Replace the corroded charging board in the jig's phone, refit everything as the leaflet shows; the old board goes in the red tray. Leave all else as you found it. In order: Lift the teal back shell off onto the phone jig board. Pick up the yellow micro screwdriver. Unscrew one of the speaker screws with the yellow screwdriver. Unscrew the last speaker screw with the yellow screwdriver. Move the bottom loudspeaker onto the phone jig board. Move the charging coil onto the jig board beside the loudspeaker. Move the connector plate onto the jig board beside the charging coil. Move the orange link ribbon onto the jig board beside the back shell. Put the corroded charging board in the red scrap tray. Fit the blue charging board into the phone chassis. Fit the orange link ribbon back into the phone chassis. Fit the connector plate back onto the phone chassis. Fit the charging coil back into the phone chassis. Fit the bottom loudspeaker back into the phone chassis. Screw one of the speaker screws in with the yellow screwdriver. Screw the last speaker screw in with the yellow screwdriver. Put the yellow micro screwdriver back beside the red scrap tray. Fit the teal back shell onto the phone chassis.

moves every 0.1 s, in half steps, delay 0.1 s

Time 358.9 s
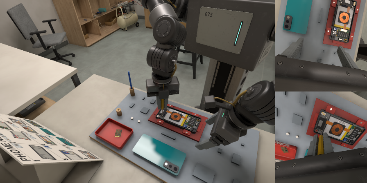C541 R514619359500600500599500513013e506520416 L543617325462588527555499584094e629533299

R499500497500368500500e498502499
R498500499500366500500e500502500
R499498497500366500500e498504499
R499500497500364500500
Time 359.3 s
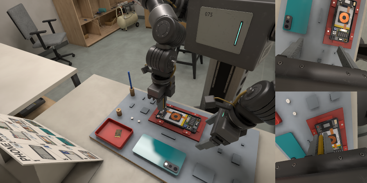C541 R514619359500600500553500585013e506521416 L543617325462588527555499584094e629533299

R501500498500374500500
R500500500500414500500
hold
hold
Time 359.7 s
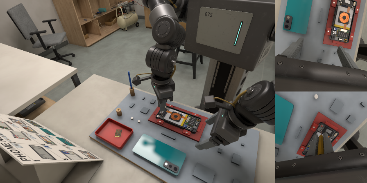C541 R513619358500600500476500597013e508519416 L543616325462588527555499584094e629533299

R500500500
R500500500500500500500
hold
hold
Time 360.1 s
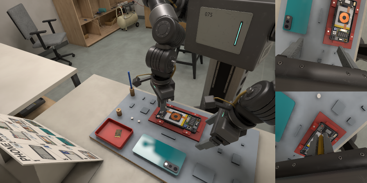C541 R513619358500600500473500596013e508519416 L543617325462588527555498584094e629533299

R500502500
R500506500
R500508500500498500500
R500508500500506500500
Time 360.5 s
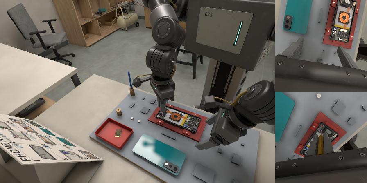C541 R513620358500600500473500596013e508519416 L543617325462588527555499584094e629533299

R502504501500548500500
R501504503500596500500
R501504503500626500500
R499504504500634500500
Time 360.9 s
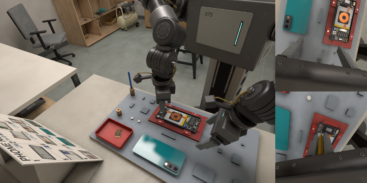C541 R514620358500600500512500599013e506521416 L543616325462588527555499584094e629533299

R501504504500636500500
R501504503501636498500
R503504503501634498500
R503504503501636498500
